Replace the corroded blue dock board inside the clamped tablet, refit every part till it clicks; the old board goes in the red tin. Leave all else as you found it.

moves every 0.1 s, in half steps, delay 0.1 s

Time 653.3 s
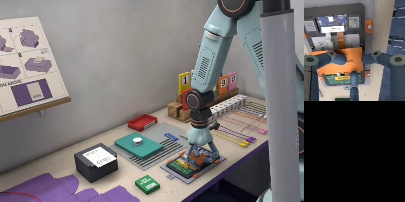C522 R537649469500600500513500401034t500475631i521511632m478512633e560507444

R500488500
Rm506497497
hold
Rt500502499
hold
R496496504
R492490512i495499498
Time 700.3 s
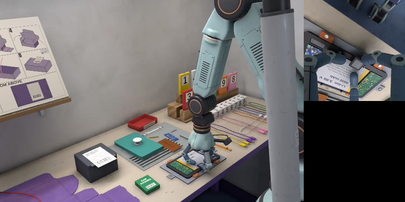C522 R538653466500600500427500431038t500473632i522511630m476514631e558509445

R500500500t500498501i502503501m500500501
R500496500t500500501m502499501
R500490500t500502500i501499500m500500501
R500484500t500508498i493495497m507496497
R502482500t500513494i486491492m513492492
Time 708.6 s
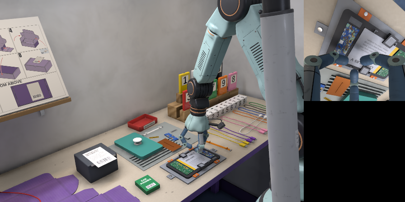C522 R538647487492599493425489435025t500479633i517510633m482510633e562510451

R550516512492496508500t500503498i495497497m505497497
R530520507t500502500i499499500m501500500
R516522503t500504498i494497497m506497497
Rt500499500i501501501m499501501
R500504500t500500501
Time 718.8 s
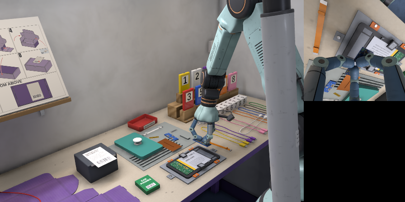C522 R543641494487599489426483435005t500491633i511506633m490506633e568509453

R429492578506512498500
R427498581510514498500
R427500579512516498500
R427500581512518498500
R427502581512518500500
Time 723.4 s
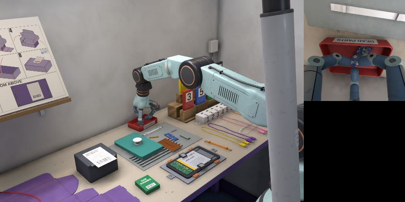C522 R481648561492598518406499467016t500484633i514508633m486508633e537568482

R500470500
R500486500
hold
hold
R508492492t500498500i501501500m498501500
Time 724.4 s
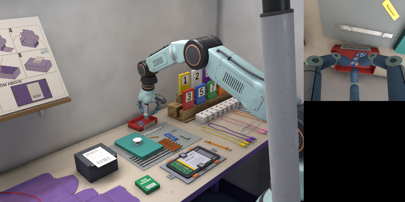C522 R490639553493598516407500463020t500482633i515509633m484509633e541550478

R574500425486480492500
R574504425484478491500
R570514430486480492500
R562524438488484494500
R546534454490488494500
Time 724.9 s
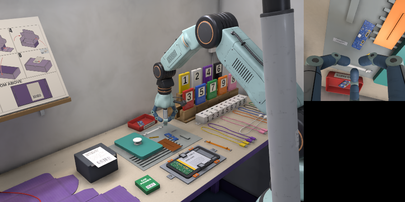C522 R509641533498600504415500447020t500482633i516509633m484509633e549532470

R533540469494492496500
R517538481496496498500
R508530492
R502518498
hold
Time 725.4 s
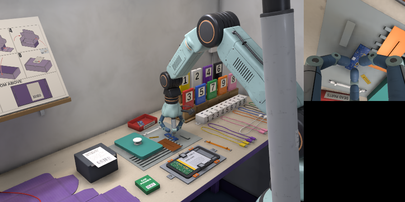C522 R516650527500600500418500442020t500482633i516509633m484509633e550531471

R500500500
hold
R500502500
R500508502
R500516502
R500516502
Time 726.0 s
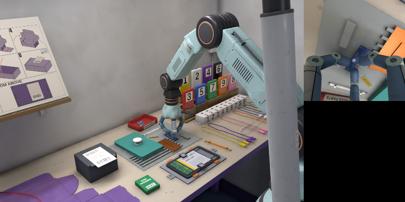C522 R516652527500600500418500442020t500482633i516509633m484509633e550532471

R500514502
R500512500
R500508500
hold
hold
hold
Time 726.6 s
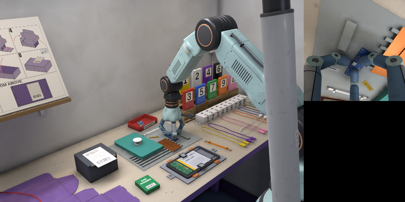C522 R516655528500600500418500442020t500482633i515509632m485509632e549534473

Rt500505499i496498500m504498500
hold
Rt500505500i496498500m504498500
Rt500504500i496498500m504498500
R500502500t500500499i498499499m502499499
Rt500505496i493496495m507495495
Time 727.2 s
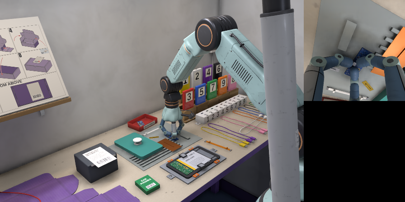C522 R516655528500600500418500442008t500488632i511506632m489507632e549534473

Rt500508495i489494492m511493492
Rt500505498i493496496m507496496
Ri493496496m507496496
Rt500505497i492496494m508495494
R500500500i491495494m509495494
R500498500t500506496i491495493m509495493
R500490500i490495493m510494493
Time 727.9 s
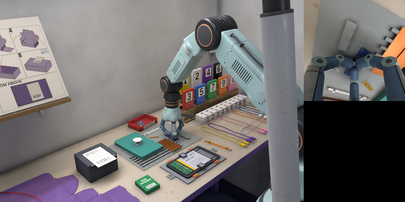C522 R516655528500600500418500442005t500490631i509505631m491505632e549534473

R502480498t500507495i489494492m511494492
R510474488t500508495i488494491m511494491
R521474471
R534476455500498500500t500507495i489495492m510494492
R546484440500496500500i490495492
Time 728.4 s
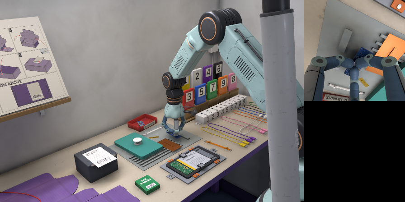C522 R519649523499600500418500442005t500490632i509505632m491505632e552529469

R554490430500492500500t500506496i491495493m509495493
R558496426500490498500
R561500422498492498500t500505496i491496494m508495494
R559500424498492500500i492496494
R554502430498492500500m508496494
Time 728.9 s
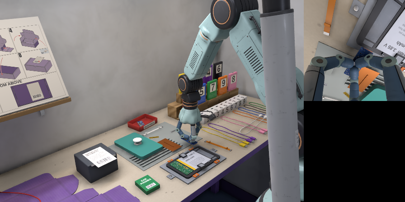C522 R535647504500600500423500437005t500490632i509505632m491505632e559516459

R546506440498494498500
R538508449500496498500
R531510461
R521512473
R512516486498500500500
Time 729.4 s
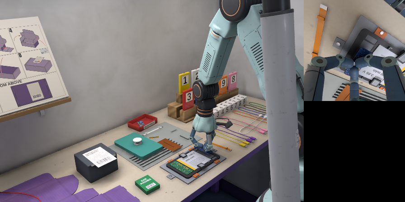C522 R546649490500600501425500433005t500490632i509505632m491505632e564510453

R506512494
R502506500
hold
hold
hold
R500502500502500496500
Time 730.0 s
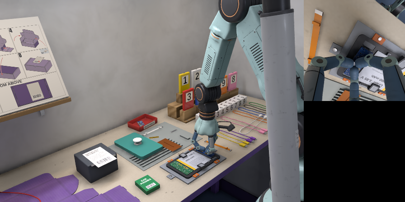C522 R547652489500600500425500433005t500490632i509505632m491505632e563511454

R500504498504502492500
R500504500
R500504500
R500504500
R498502498
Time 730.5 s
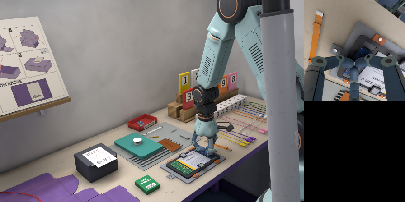C522 R547652489503600502425504434005t500490632i509505632m491505632e562512454

R496502498
R496502498i491496493m509496493
R496502498t500507495i490496493m509495493
R496502500t500508495
R498504500500500502500i489496492m510495492
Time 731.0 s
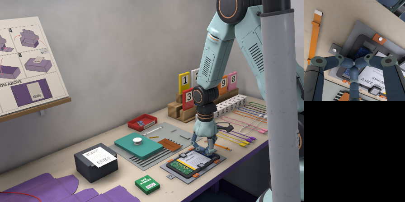C522 R547653489503600502425504434005t500489631i509504631m491505631e562512454

R498508502498500506500
R500516502
R500520502498500504500
R500512500t500509495i487494491m512493491
R500504500t500511493i485492489m514492489
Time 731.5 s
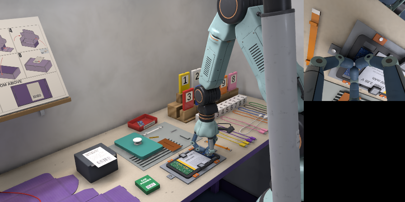C522 R547653489500600501425500434006t500489630i510505630m491505630e562512455

R500500500m515491488
R500498500i484492488
hold
Ri485492488m514492488
Rt500509493i487493489m513493489
Rt500509494i488494490m512493490
Rt500506496i491495493m509495493
Rt500502499i497498498m503498498
Rt500499500i501500500m499500500
Rt500497500i503502500m497502500
Rt500494500i505503500m495503500
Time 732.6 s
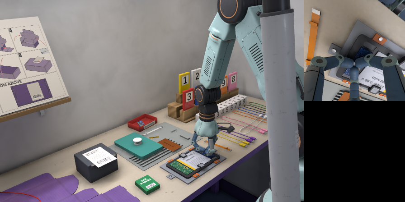C522 R547653489500600500425500434006t500489631i510505631m491505631e563512455

Rt500494501i505503501m495503501
Ri504503501
hold
R500500500500500498500m499501501
R500504498506500494500t500499500
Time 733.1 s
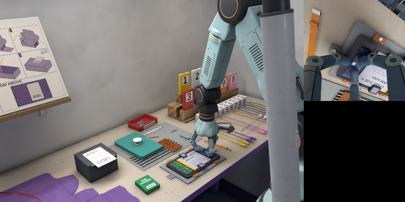C522 R547653489500600500425500434018t500483632i515508632m486508632e563512455

R498508498510500490500
R498512498m499501501
R500518498i501501502
R500520500500500498500m498502502
R502522500i501503504m498503504
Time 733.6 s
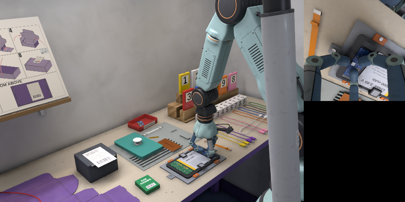C522 R546654488504600505425506434018t500482632i515507630m485507630e561512454

R504512500496500504500
R502500502490500508500i501504506m498504506
R500490500492500506500m498505505
R496484496i502504504m497504504
R492484492i500501501m499501501
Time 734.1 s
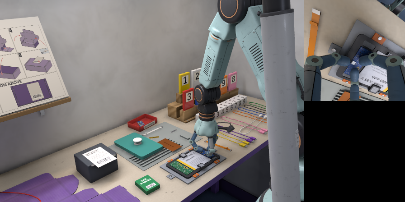C522 R546652488500600500425500434021t500482632i516510634m484510634e563512454

R492488494i500499498m500499498
R496494496i499498498m501498498
R498498498
Ri500499499
hold
Rt500494500i505503499m495503499
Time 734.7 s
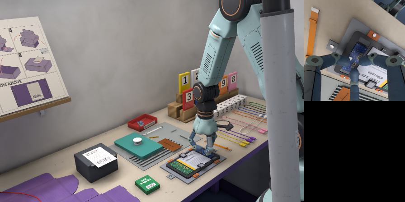C522 R545650487500600500425500434021t500482632i516509633m484510633e563510452

R494492498t500492500i507504500m493504499
R484482497502498502500i507504500
R468482495504498504500m496502500
R454488492504498504500
R442494490506498506500
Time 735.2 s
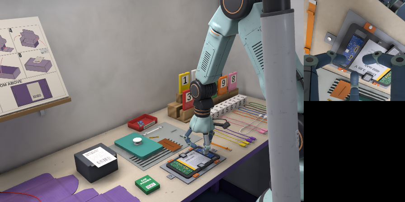C522 R540647486498600502425500434036t500474632i523513633m477513632e563509449

R436498490508498508500
R442502490506500506500
R454504492504500504500
R468508495
R478510497
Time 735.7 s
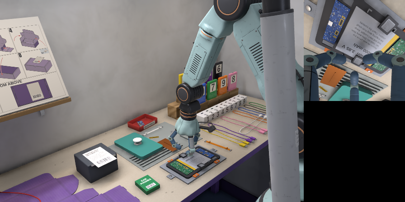C522 R525647484494600507426500433037t500474632i523513633m477513632e558509447

R488506498500498502500
hold
hold
hold
hold
R500510500
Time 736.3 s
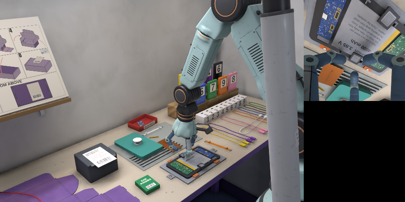C522 R523648483493600507426500432037t500474632i523513633m477513632e557510447

R502518500
R502518500
R500514500
R500512500
R500508500
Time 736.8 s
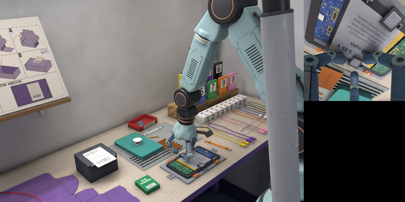C522 R523651483493600507426500432037t500474632i523513633m477513632e555512449

R500504500
hold
hold
Rt500513500i491494501m510494500
hold
Ri490494501m510494500
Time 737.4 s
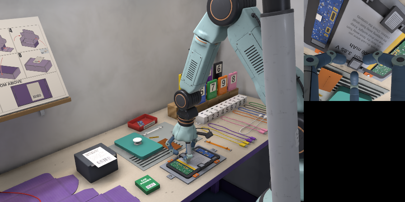C522 R523652483493600507426500432034t500476633i522513632m478513632e554513450

Rt500496499i500500499m501500498
Rt500497498i497499497m504499496
Rt500499498i496499496m505498495
R500500500
R500496500t500501499i496499498
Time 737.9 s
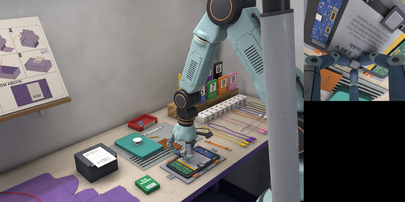C522 R523653483493600507426500432023t500481631i518509632m482509632e554513450

R502490502
R504482504
R516480511498502498500
R533486523496502496500
R545492532494500494500
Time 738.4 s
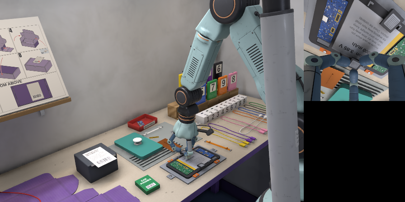C522 R525649484494600506426500433022t500482630i518509631m482509632e557511449

R551498536492500492500
R549504534494502492500
R541508529496502494500
R527512519
R514514512
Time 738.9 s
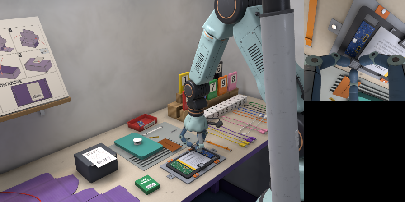C522 R537649493499600501425500433022t500482630i518509631m482509632e560512454

R504512504
hold
hold
hold
R502502498494500500500t500503499i492497496m509497495
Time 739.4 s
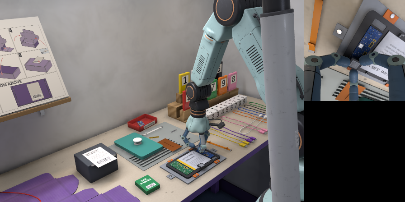C522 R539651495500600501425500433022t500482630i518509631m482509632e560514456

R502506498490500500500t500506496i488494492m513494491
R500508498492502500500t500506496i487494492m514494491
R500506500
R500502502t500506497i488495493
R500502506
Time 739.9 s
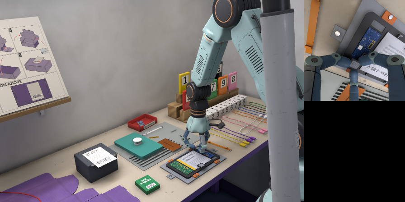C522 R539653494500600495425497434021t500483629i517508631m483509632e560515458

R500502508
R500504506
R500504502504498500500
R500508500506498500500
R500510500506500500500
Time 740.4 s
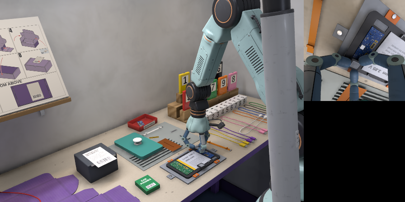C522 R539653495500600497425498433021t500484629i517508631m483509632e560515458

R500512498
R500506498506500500500
R500500498t500504499i487495493m512493493
R500498498t500503499i489497494m510494493
R500500498502500500500t500500501i492499497m507496496
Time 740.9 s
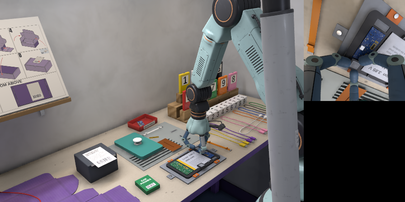C522 R539653495500600501425501433020t500484630i517508631m483509631e560515457

R500500498t500498502i496501498m503498498
hold
Ri498501499m502499499
Rt500500499i499500500m501500500
Ri501501500m499501500
Rt500498499i503502500m497502500
Rt500495500i505503500m495503500
Rt500492501i508506501m493505501
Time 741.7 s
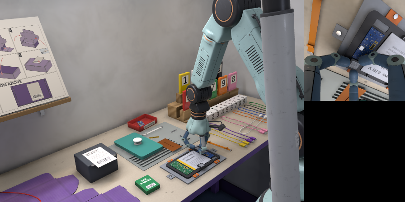C522 R539653495500600502425501433022t500482630i517508631m482508631e560514457

Rt500493502i509507502m492507502
Ri508507503m491508503
Ri506506503
Rt500499501i505504503m499501501
R500500500i504504503m502498500
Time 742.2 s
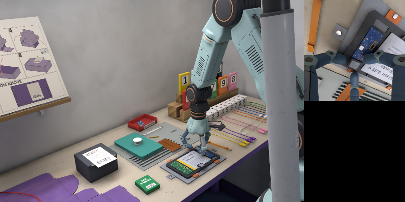C522 R539653495500600502425501433041t500473632i525514631m474516633e560514457

R500498500
R500494500i502503502
R500488500i501501502
R498486496498500500500i498499500
R483490485488500510500i497497499
